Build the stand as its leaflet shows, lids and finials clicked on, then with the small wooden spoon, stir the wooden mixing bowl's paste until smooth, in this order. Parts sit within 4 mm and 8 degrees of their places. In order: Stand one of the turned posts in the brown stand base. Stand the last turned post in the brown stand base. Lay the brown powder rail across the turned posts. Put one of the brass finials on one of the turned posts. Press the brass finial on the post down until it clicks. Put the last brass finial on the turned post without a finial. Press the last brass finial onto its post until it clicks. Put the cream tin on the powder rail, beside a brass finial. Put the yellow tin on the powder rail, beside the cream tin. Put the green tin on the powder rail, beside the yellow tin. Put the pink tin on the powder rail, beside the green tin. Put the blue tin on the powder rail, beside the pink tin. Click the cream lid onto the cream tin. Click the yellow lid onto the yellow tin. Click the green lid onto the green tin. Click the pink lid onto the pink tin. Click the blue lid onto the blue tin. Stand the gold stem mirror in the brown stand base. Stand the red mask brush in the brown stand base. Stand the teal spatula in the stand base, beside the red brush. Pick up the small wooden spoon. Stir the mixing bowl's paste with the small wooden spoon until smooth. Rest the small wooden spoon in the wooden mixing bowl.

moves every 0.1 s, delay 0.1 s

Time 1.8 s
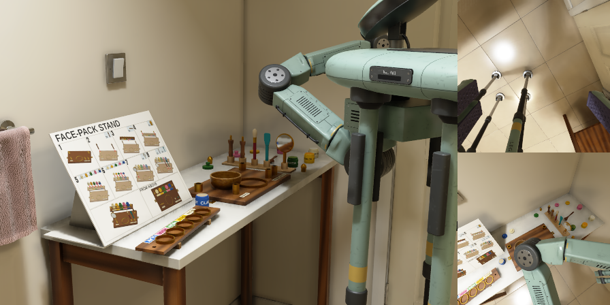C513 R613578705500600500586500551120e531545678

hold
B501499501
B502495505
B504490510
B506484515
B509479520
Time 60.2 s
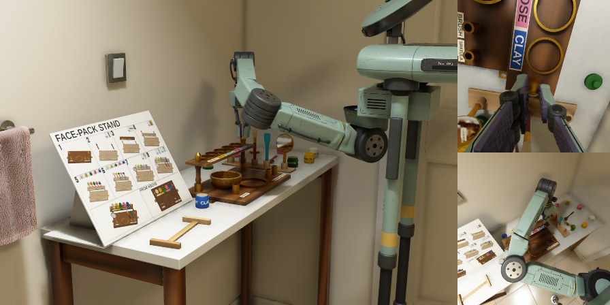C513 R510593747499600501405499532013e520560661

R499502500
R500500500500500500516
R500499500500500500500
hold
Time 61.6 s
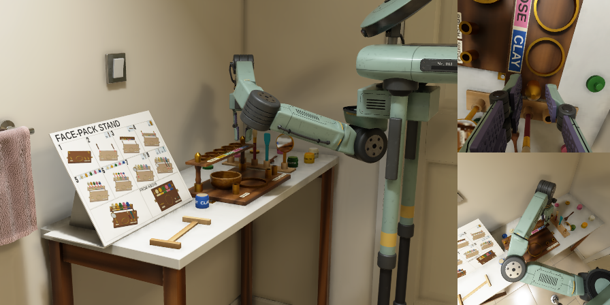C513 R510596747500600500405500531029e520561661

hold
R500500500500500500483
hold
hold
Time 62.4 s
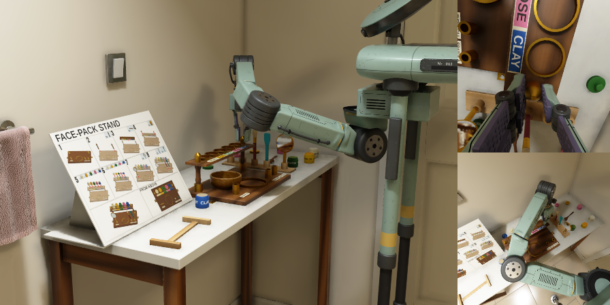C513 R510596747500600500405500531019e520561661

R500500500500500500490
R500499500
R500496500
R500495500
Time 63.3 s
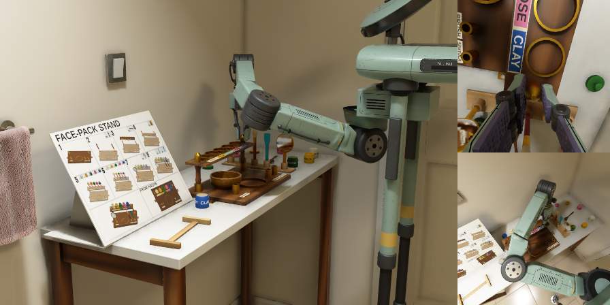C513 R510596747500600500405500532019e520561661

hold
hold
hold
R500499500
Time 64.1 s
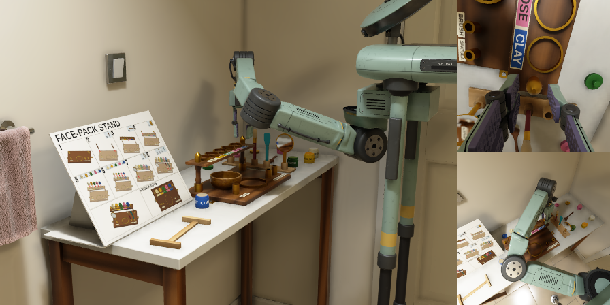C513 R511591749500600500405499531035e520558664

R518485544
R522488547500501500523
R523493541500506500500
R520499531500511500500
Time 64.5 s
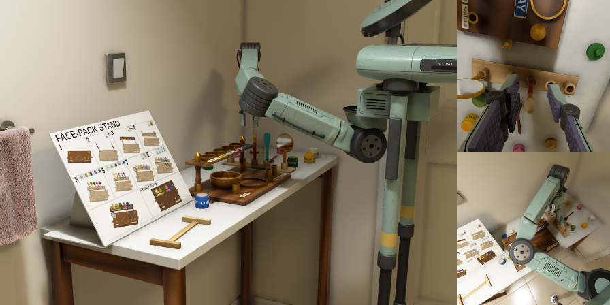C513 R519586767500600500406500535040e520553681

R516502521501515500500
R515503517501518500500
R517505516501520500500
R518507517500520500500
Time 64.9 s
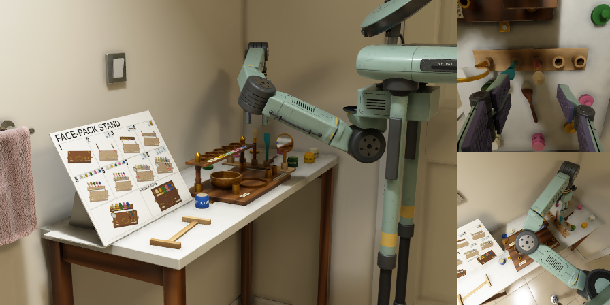C513 R526587775500600500417500556058e519554689

R519507518500520500500
R520507518500519500500
R521507518500520500500
R520507518500519500500
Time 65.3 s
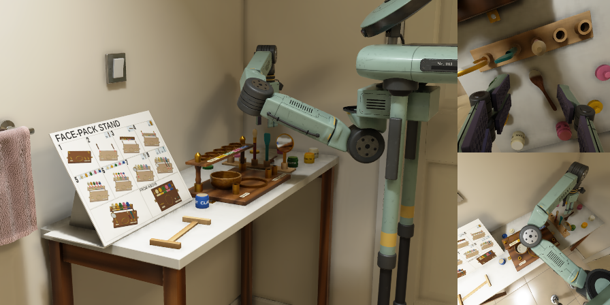C513 R534590782500600500436500577058e518556698

R520507519500520500500
R519507518500519500500
R520508518500520500500
R520508518501519500500
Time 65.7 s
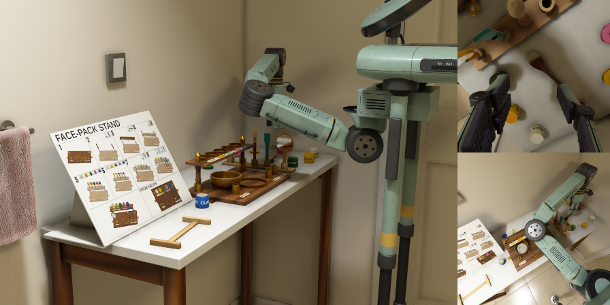C513 R542593790499600499460500592058e519559707

R520507518501520500500
R519507517500519500500
R518507515500519499500
R517507514500519499500
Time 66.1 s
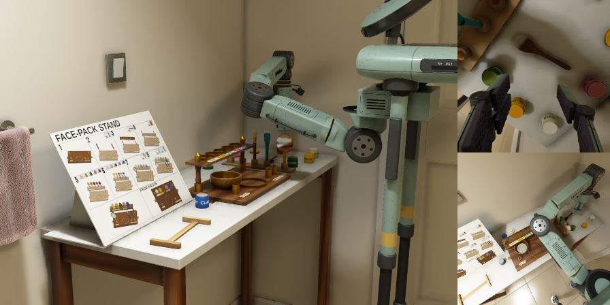C513 R551596797500600500487500599058e521561716

R515506512500519500500e505500513
R516507512500520500500e507493511
R519508513501519500500e507495512
R523510515501517500500
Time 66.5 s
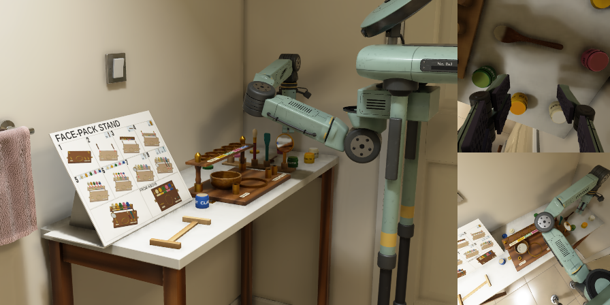C513 R557599802500600500514500599058e523560721

R533516518500510500500
R540521521500504500500
R544523520
R541522516
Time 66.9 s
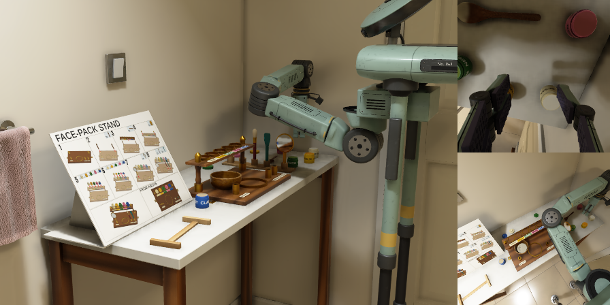C513 R572607810500600500524500597058e528563733

R534518511
R523513507
R511507503
R504502501
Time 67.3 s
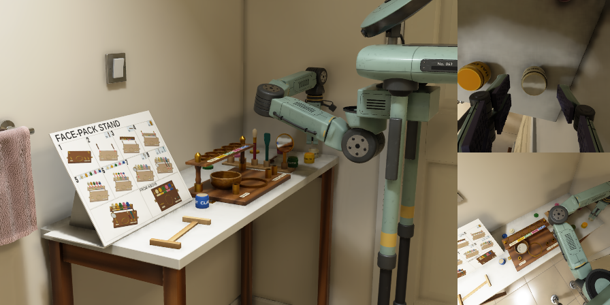C513 R583612813499600500524500597058e532564740

hold
hold
R499507499
R499515499
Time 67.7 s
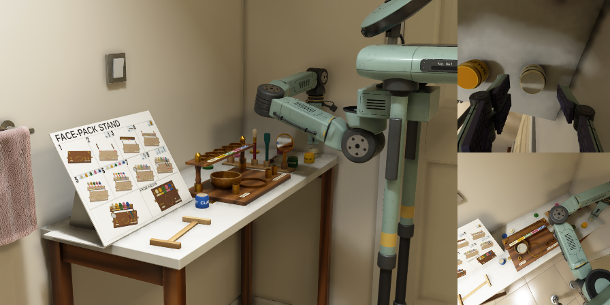C513 R583613813500600500524500597058e532565739

R499520499
R500520500
R501518500
R500516500
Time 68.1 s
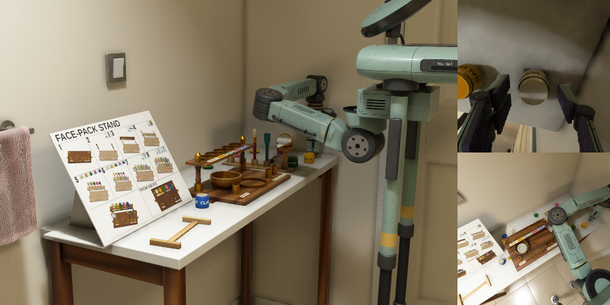C513 R583621813500600500523500597058e531569739

R500509500
hold
hold
R500500500500500500473
hold
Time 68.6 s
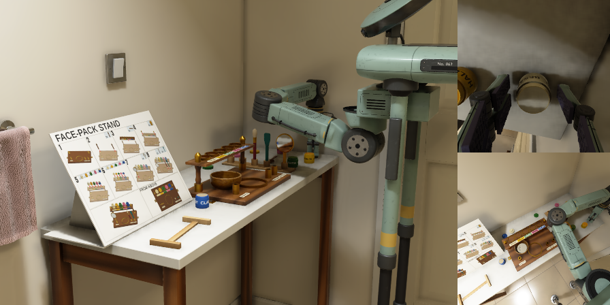C513 R583623813500600500524500597058e530570739

hold
hold
hold
hold
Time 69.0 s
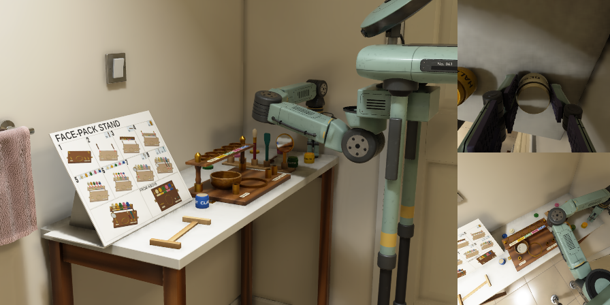C513 R583624813500600500523500597039e530570740

hold
hold
R500500500500500500490
hold
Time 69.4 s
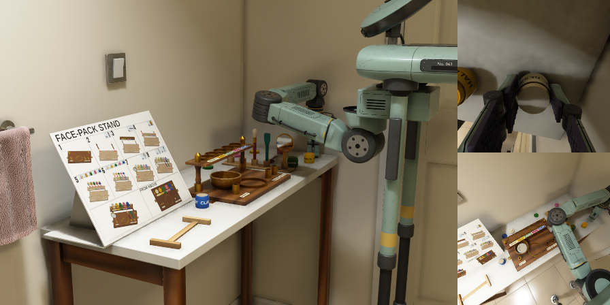C513 R583624813500600500523500597038e530570739

R499495499
R497487497
R489478493
R478470487
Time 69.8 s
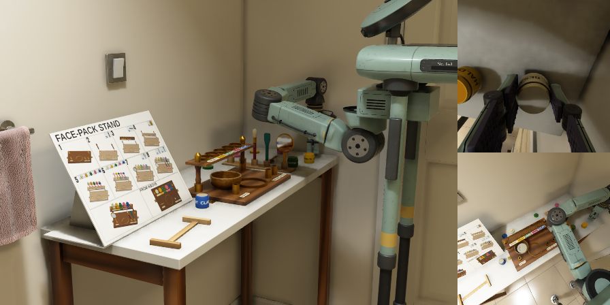C513 R581619812500600500524500597038e530567738

R469465481
R466462478
R464462477
R464464476
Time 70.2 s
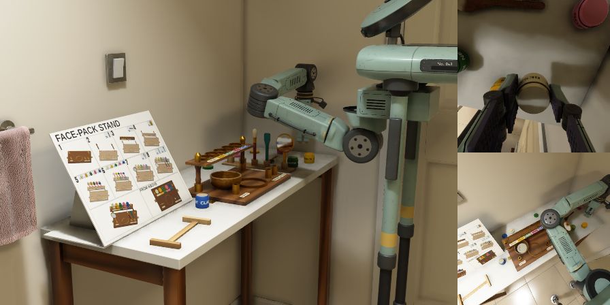C513 R568604803500600501524499597038e525562726

R463467473
R462469470
R466476470499496500500
R471483473499491500500
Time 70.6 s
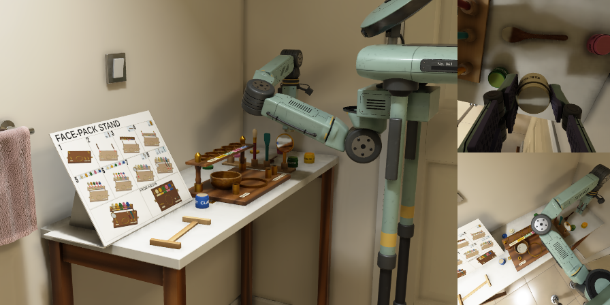C513 R553591792500600501522499598038e521558712

R474487474499485500500
R474490474499482500500
R472491471500481500500
R470493467500481500500
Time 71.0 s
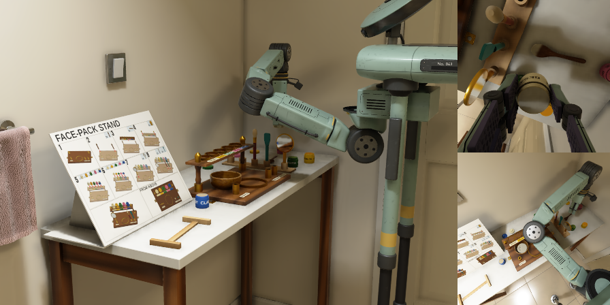C513 R542587781500600500499500600038e519556698

R469494464500480500500
R469494463499480500500
R468495463499481500500
R468495463499481500500
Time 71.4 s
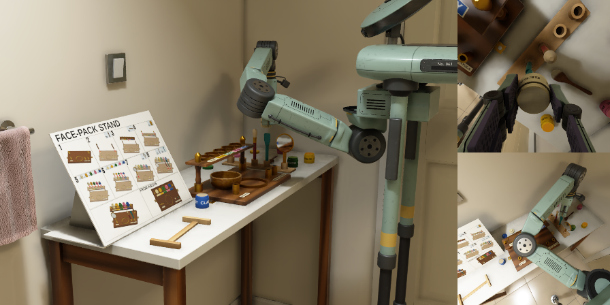C513 R529584765500600500471500596038e518555681

R468495462500481500500
R467494461500480500500
R467494462499480500500
R467495463499481501500
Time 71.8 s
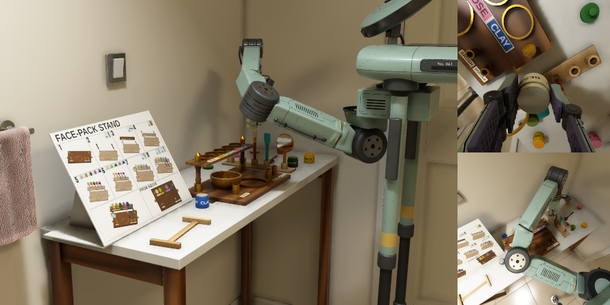C513 R516582750501600501446500584038e521556666

R467495462499481501500e514491468
R468494462500480500500e519485468
R469494463500480500500e517487473
R472496466500480500500
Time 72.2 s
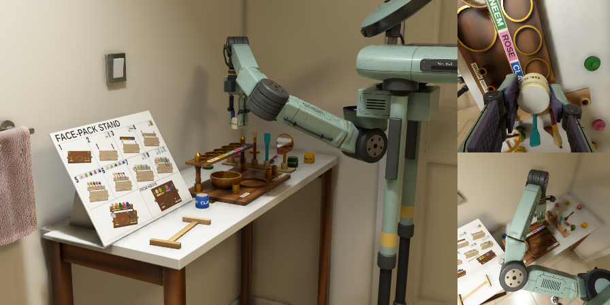C513 R502580734500600500424500566038e527552654

R475498468500483501500
R477500467499486501500
R475501462499490500500
R474503456
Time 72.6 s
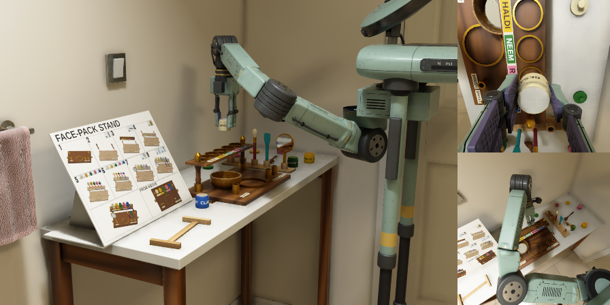C513 R492580720500600500413500549038e531553646

R474506453
R476508450500500501500e516503475
R478511451e519498476
R481514454e517502478
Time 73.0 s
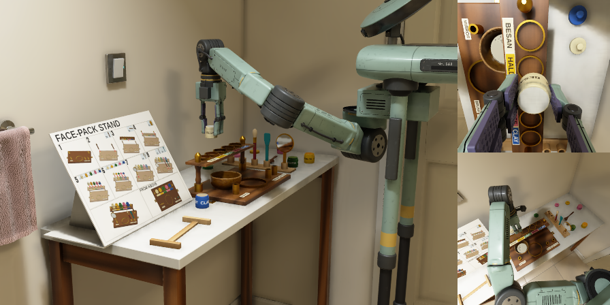C513 R482583701500600500412500548038e536555636

R485518466
R492521481
R497516494
R500508500
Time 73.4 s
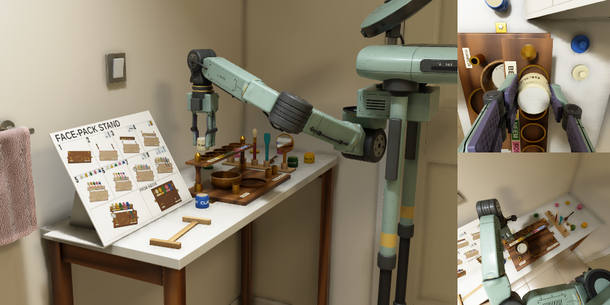C513 R478590691500600500412500548038e539559631

hold
hold
hold
R500506500
R500512500
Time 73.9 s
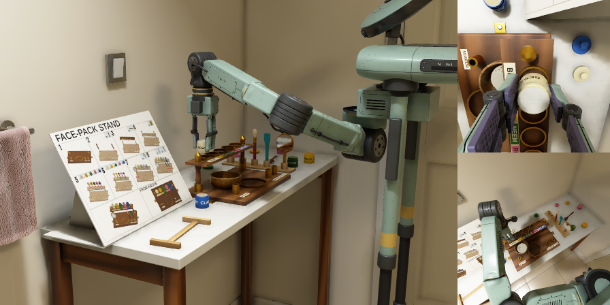C513 R478592691500600500412500548038e539559631

R500515500
R500512500500500500515
R500508500
hold
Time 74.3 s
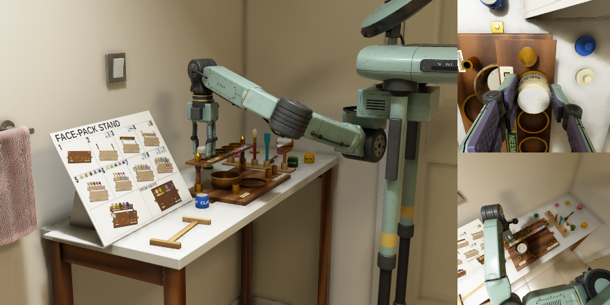C513 R478597691500600500412500548044e539562629

hold
hold
hold
R500498500
R500491500
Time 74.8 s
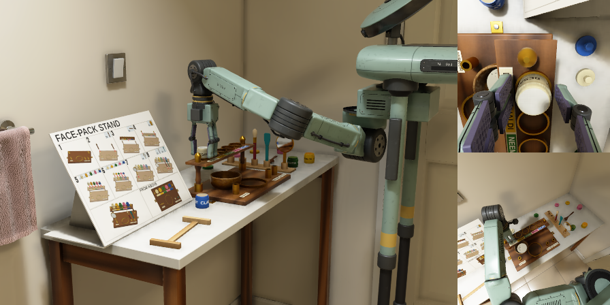C513 R478597691500600500412500548053e539562629

R501482502
R506475512
R511473524
R516472537
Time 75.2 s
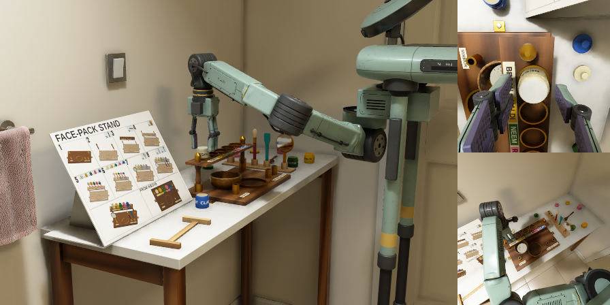C513 R479589694500600500412500548053e538557633

R520474542
R524477547
R527482546500500500505
R530488547
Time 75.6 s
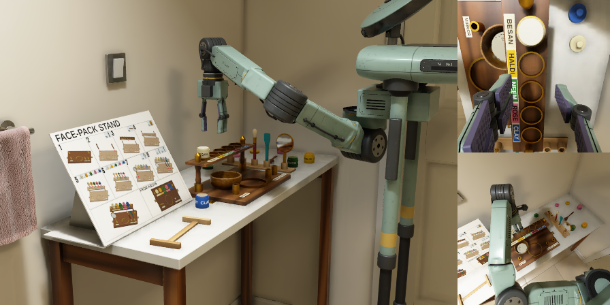C513 R488579712500600500412500548053e535549643

R533494546
R537501544
R539506542e497489518
R539509540e491497520
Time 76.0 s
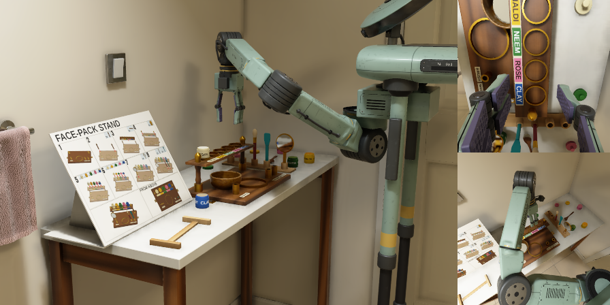C513 R502577730499600499412499548058e533544651

R540510541e485505525
R539510541
R539510541e486504531
R540509540e484507535
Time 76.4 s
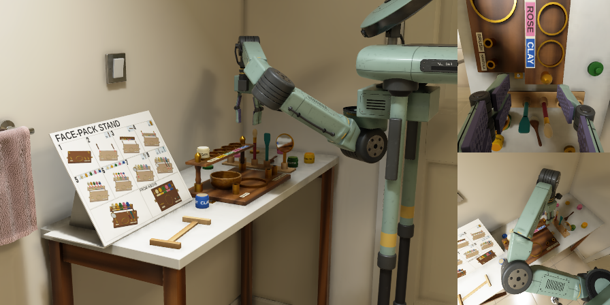C513 R518581747499600499412500548058e527545663

R540511540e486506537
R539512539e486510540
R540514538e489508541
R541517537501500499500
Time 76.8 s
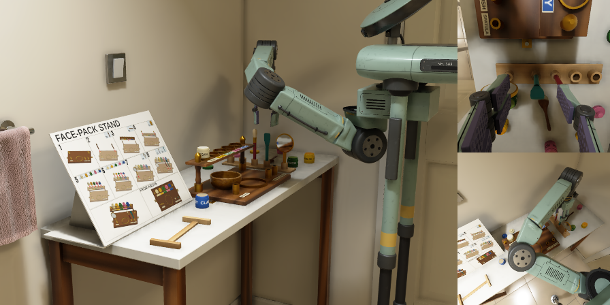C513 R535586763499600500412500548058e522548679

R541520535e495506541
R542522532e494514543
R541525530e497512542
R541528528
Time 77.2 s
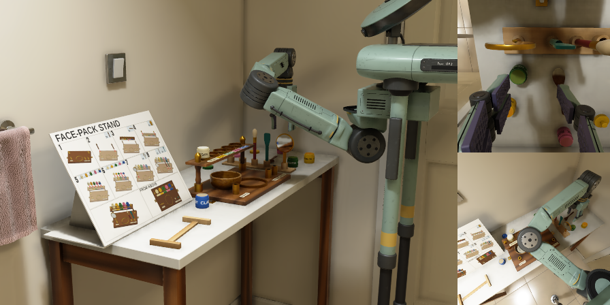C513 R552594777500600500412500548058e520552697

R541529526e501513541
R540531524e500522542
R536530520e502519536
R528524514
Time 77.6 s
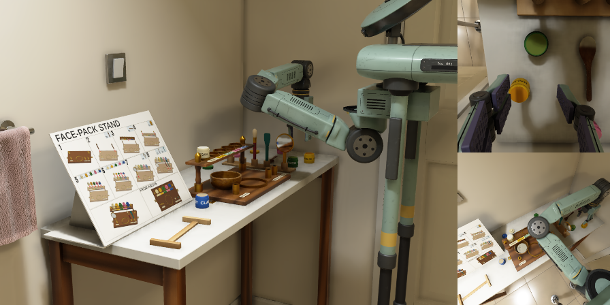C513 R568606788500600500412500548058e521558713

R519516509
R509508505
hold
hold
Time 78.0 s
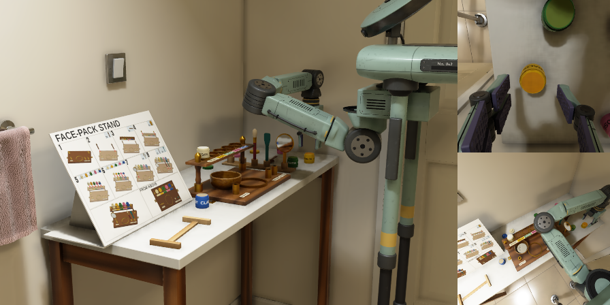C513 R576612791500600500412500548058e523559718

hold
hold
R500508499
R499515498
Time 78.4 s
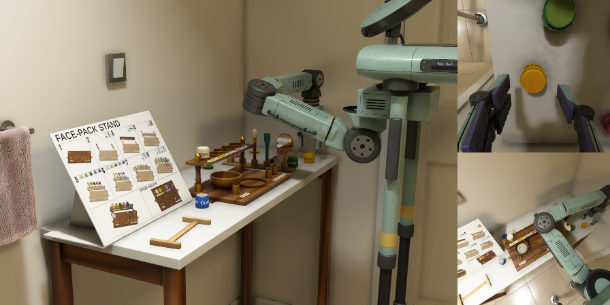C513 R575612791500600500412500548058e522559718

R499519498
R499519499
R500518500
R500516500
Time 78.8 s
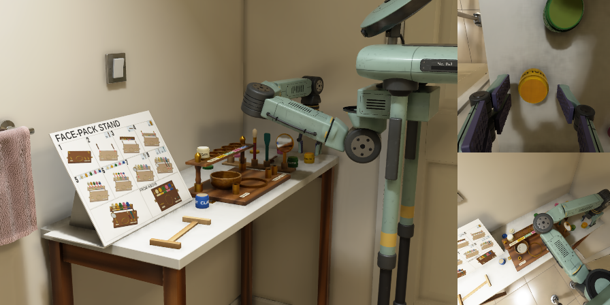C513 R575620790500600500412500548058e521562718

R500509500
hold
hold
R500500500500500500472
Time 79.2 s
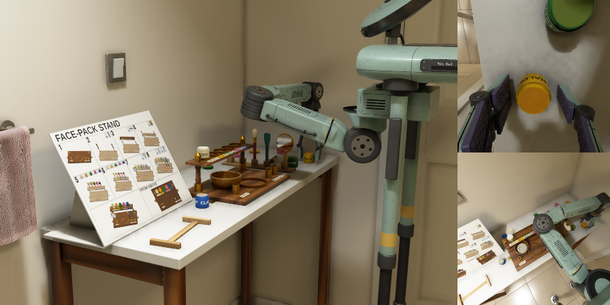C513 R575623790500600500412500548058e521563718

hold
hold
hold
hold
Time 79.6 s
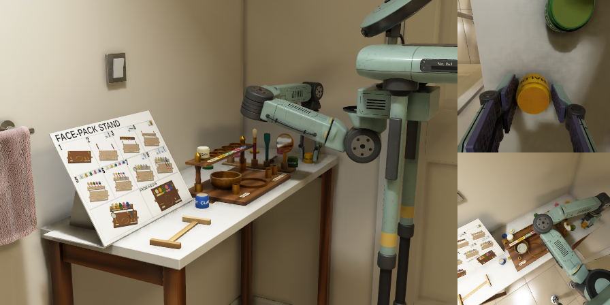C513 R575623790500600500412500548039e521563718

hold
hold
hold
R500498500
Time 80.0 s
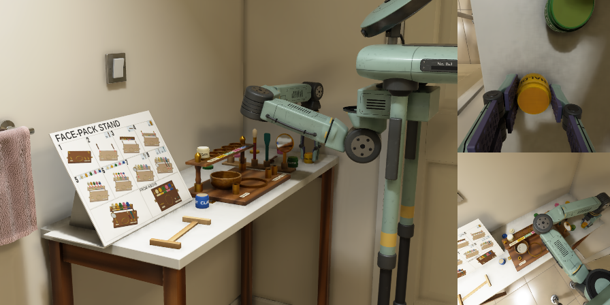C513 R575623790500600500412500548038e521563718

R498491499
R494482498
R483471493
R473463489
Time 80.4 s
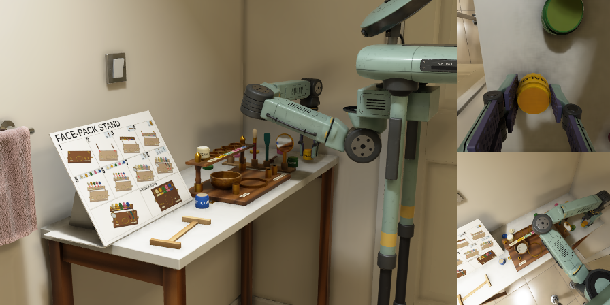C513 R572617789500600500412500548038e521561715

R467459486
R465457485
R464459482
R462462479
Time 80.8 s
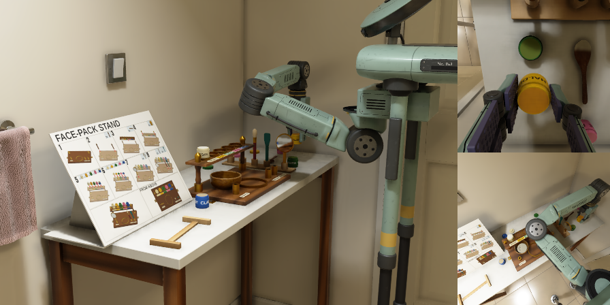C513 R558600783500600501412500548038e519556703

R459467474
R459473471
R458480467
R459485464
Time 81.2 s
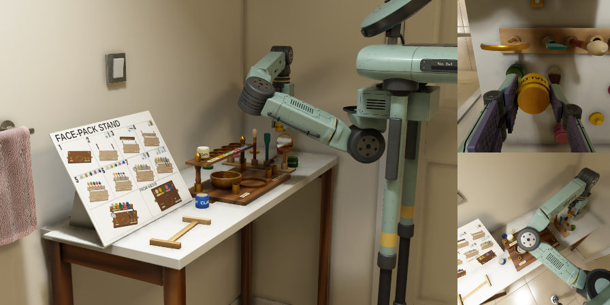C513 R541588771500600501412500548038e518555688

R458489461e502501459
R458491461e507496457
R459492461e507499460
R459492460e510496461
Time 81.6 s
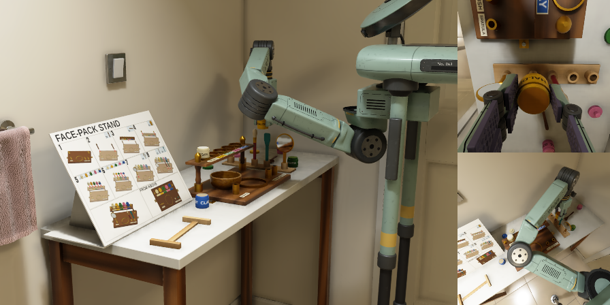C513 R524584755500600501412500548038e520555671

R458492459e513493463
R459492459e512496467
R459493460e510501472
R459494459e514494473
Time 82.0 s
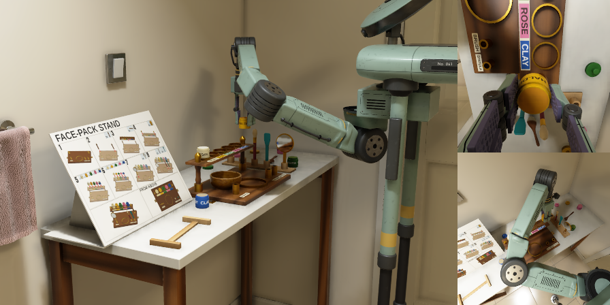C513 R507580739500600501412500548038e524554657

R462497457e515495473
R465500455
R469506452
R473510451e517501471
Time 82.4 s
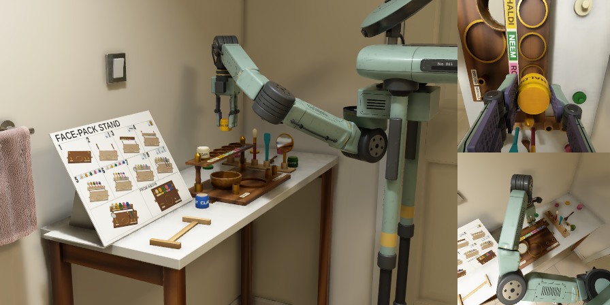C513 R493581720500600501412500548038e529555646

R477514453e519500471
R481517458e515505475
R488521473
R494520488
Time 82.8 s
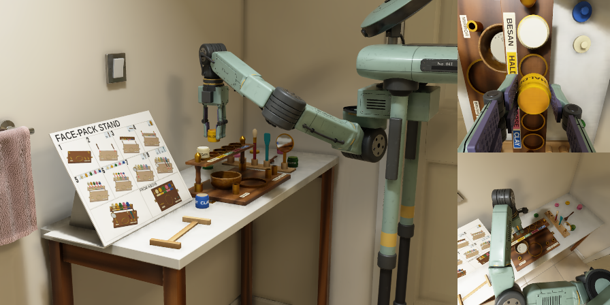C513 R485588703500600501412500548038e535558635

R499513498
hold
hold
hold
